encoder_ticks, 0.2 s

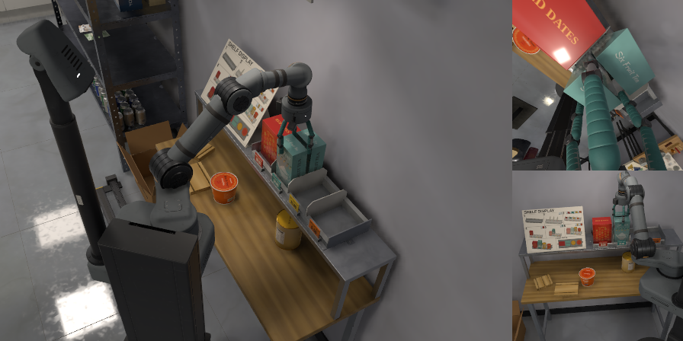R joints -22 67 41 57 -28 93 -115, 539 -270 439, 4 -5 -100, 67 -74 6, 94. Torso joints 943. Base. Camera -748 -391 1512, 72 14 -68, 23 -97 4
1793,2808,2517,2699,1726,3111,745,94,943,0,0,2048

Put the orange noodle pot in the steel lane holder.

1818,2778,2494,2692,1708,3152,732,94,943,0,0,2048
